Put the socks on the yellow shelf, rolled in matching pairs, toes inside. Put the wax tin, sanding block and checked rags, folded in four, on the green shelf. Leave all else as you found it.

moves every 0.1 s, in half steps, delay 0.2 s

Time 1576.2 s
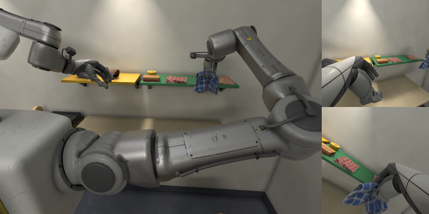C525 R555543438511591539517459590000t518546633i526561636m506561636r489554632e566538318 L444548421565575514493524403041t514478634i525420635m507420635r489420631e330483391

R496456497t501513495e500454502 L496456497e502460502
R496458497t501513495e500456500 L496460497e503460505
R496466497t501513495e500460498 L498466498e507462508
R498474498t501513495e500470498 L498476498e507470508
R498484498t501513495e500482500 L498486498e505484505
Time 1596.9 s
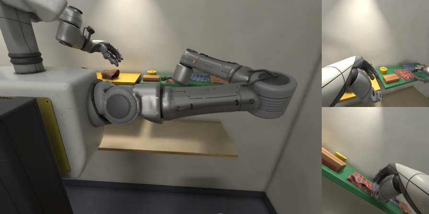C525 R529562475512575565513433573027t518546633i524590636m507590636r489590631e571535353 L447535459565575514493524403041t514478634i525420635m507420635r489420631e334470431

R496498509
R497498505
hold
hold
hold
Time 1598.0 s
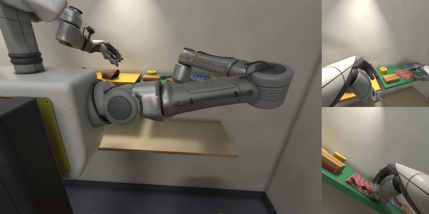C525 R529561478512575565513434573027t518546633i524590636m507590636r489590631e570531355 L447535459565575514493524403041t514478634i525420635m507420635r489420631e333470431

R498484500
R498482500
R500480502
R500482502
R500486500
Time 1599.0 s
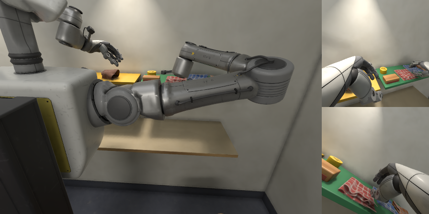C525 R529556480512575565513433573027t518546633i524590636m507590636r489590631e569528356 L447535459565575514493524403041t514478634i525420635m507420635r489420631e334470431

R499504485
R500508482
R499510484
R499512487
R497512493
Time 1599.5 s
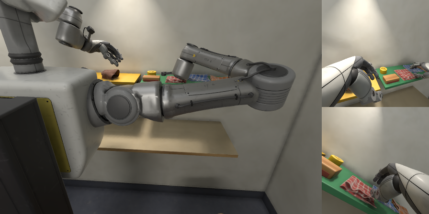C525 R529558477512575565513433573027t518546633i524590636m507590636r489590631e570533354 L448535459565575514493524403041t514478634i525420635m507420635r489420631e333470431

R498512498
R498512498
R498512498
R498510498
R498504500
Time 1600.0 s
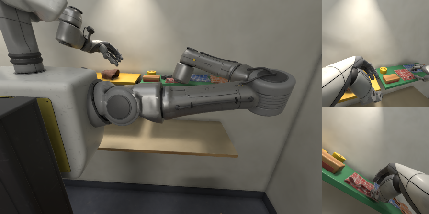C525 R530562477512575565513433573027t518546633i524590636m507590636r489590631e571536353 L447535459565575514493524403041t514478634i525420635m507420635r489420631e333470431

R498502502
R499500504
R501498506e498484508
R500496508e498480512
R499496506e498484512
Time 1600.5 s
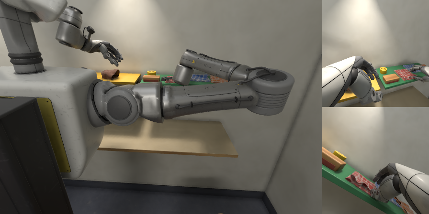C525 R530563478512575565513433573027t518546633i524590636m507590636r489590631e571535354 L447535459565575514493524403041t514478634i525420635m507420635r489420631e333470431

R498496502
hold
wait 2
R498496498
R498492500
R498490502
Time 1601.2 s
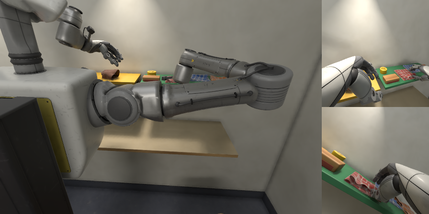C525 R530563479512575565513433573027t518546633i524590636m507590636r489590631e570532356 L447535459565575514493524403041t514478634i525420635m507420635r489420631e333470431

R498488502
R500488502
R502486502
R501484504
R503484505
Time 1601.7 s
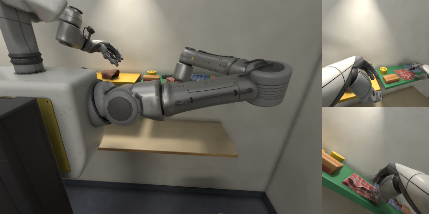C525 R530561481512575565513434573027t518546633i524590636m507590636r489590631e570530357 L447535459565575514493524403041t514478634i525420635m507420635r489420631e333470431

R502486502
R502490500
R500492500
hold
hold
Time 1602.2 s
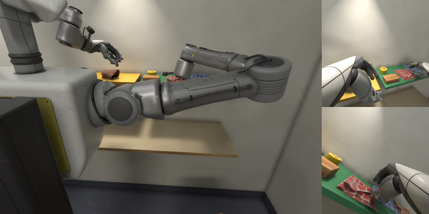C525 R531558482512575565513433573027t518546633i524590636m507590636r489590631e569527357 L447535459565575514493524403041t514478634i525420635m507420635r489420631e333470431

R499498496
hold
hold
R503500496
R507504495
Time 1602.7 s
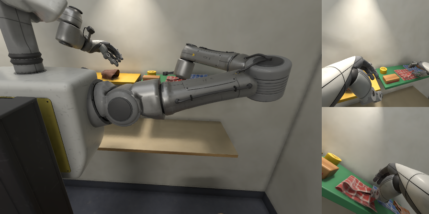C525 R531558482512575565513433573027t518546633i524590636m507590636r489590631e569527357 L447535459565575514493524403041t514478634i525420635m507420635r489420631e333470431

R509506496
R509508496
R507508497
R505506497
R503506496
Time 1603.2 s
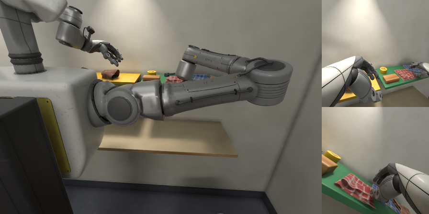C525 R534560482512575565513433573027t518546633i524590636m507590636r489590631e570530356 L448535459565575514493524403041t514478634i525420635m507420635r489420631e333470431

R501504496
R498502498
hold
hold
hold
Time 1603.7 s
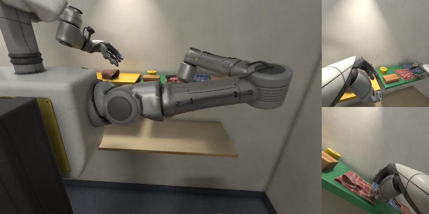C525 R534562482512575565513433573027t518546633i524590636m507590636r489590631e570532356 L447535459565575514493524403041t514478634i525420635m507420635r489420631e333470431

R496496499
R493496503
R491496506
R489498506e500506518
R487496505e505522513
R487496505e505526517
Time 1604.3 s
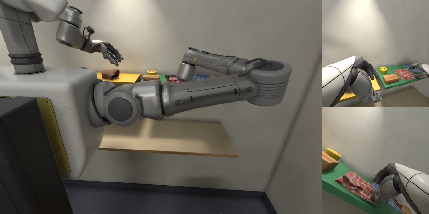C525 R533561484512575565513433573027t518546633i524590636m507590636r489590631e570530359 L447535459565575514493524403041t514478634i525420635m507420635r489420631e333470431

R487494505
R489494506
R491496502
hold
hold
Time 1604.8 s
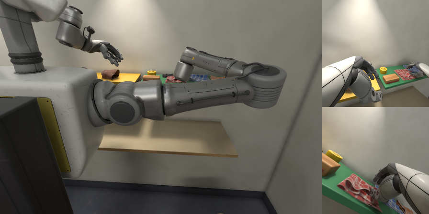C525 R531561486512575565513433573027t518546633i524590636m507590636r489590631e571534362 L448535459565575514493524403041t514478634i525420635m507420635r489420631e334470431

hold
R498494498
R496490497
R496488499
R496486497
R502488492
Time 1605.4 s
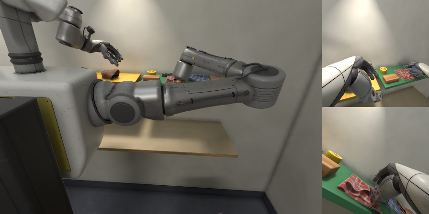C525 R530560486512575565513433573027t518546633i524590636m507590636r489590631e570534362 L448535459565575514493524403041t514478634i525420635m507420635r489420631e334470431

R507490487
R512492482
R512494480e497482475
R512498482e501502478
R509502486e501512486
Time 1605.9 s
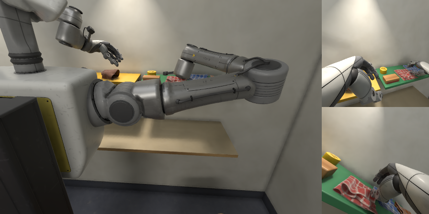C525 R532558484512575565513433573027t518546633i524590636m507590636r489590631e570529358 L447535459565575514493524403041t514478634i525420635m507420635r489420631e334470431

R508504489e502514488
R506502491e502512492
R502500492e501508496
Re500500500
hold
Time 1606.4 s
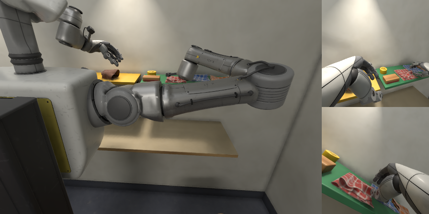C525 R535559482512575565513433573027t518546633i524590636m507590636r489590631e570532355 L448535459565575514493524403041t514478634i525420635m507420635r489420631e333470430

hold
R497502504
R496506509
R496508511e498490520
R498506512e503508515
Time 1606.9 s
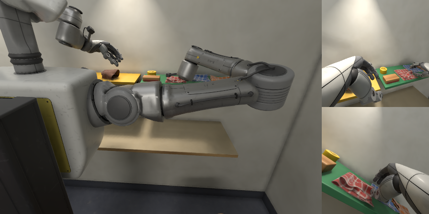C525 R535560482512575565513433573027t518546633i524590636m507590636r489590631e570531356 L447535459565575514493524403041t514478634i525420635m507420635r489420631e333470431

R498502512e502512519
R498498510e503516515
R496496507e501512515
R496494507
R497490505
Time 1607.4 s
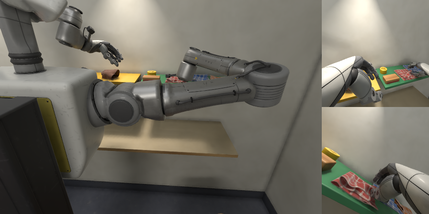C525 R535561486512575565514434573027t518546633i524590636m507590636r489590631e570533360 L448535459565575514493524403041t514478634i525420635m507420635r489420631e333470430

R498486502
R498482500
R498480498
R499482496
R497484493
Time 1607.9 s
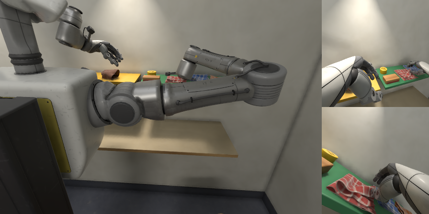C525 R534559488512575565513433573027t518546633i524590636m507590636r489590631e570531361 L447535459565575514493524403041t514478634i525420635m507420635r489420631e333470430

R497488493
R497494495
hold
hold
R499502494
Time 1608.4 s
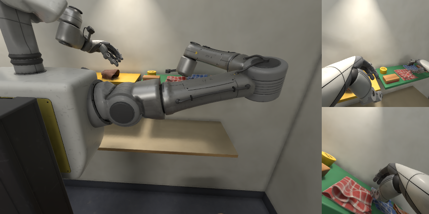C525 R534556488512575565513433573027t518546633i524590636m507590636r489590631e570529361 L447535459565575514493524403041t514478634i525420635m507420635r489420631e333470430

R502506490
R503510486
R503512486
R502512492
R500510500
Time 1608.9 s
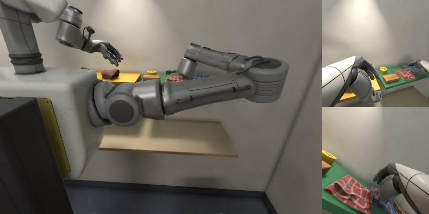C525 R535558487512575565513433573027t518546633i524590636m507590636r489590631e570529359 L447535459565575514493524403041t514478634i525420635m507420635r489420631e333470430

R499508504
R501506506
R501504506
R501502506
R499500506
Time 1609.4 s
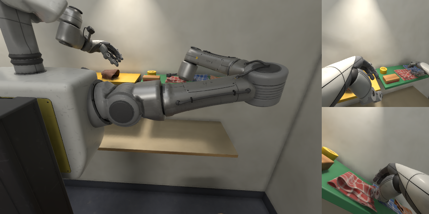C525 R536561488512575565513433573027t518546633i524590636m507590636r489590631e570533360 L447535459565575514493524403041t514478634i525420635m507420635r489420631e333470430

R499500504
hold
hold
hold
R495496493
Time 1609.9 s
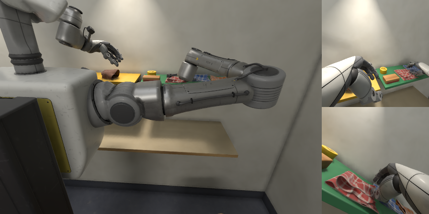C525 R536562489512575565513433573027t518546633i524590636m507590636r489590631e570534362 L447535459565575514493524403041t514478634i525420635m507420635r489420631e333470430

R495496487
R495496483
R496498481
R495498483
R497498487e499492494
Re501494496
